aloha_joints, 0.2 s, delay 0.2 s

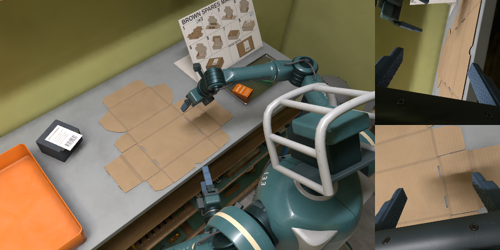R joints 93 28 -90 91 -110 79 65, 577 -94 142, 43 2 -90, 1 -100 -2, 96. L joints 45 49 -113 137 -67 -73 11, 331 63 79, 87 -48 1, 1 0 -100, 95. Torso joints 334. Base. Camera -92 493 1131, 48 -39 -79, -63 -78 1
[0.787, 0.858, -1.977, 2.394, -1.173, -1.271, 0.197, 0.86, 1.620, 0.487, -1.572, 1.586, -1.920, 1.374, 1.127, 0.87, 0.334, 0.000, 0.000, 0.000]

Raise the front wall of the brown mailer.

[0.702, 0.773, -2.034, 2.119, -1.310, -1.295, 0.390, 0.38, 1.493, 0.289, -1.649, 1.457, -2.048, 1.275, 1.231, 0.38, 0.334, 0.000, 0.000, 0.000]
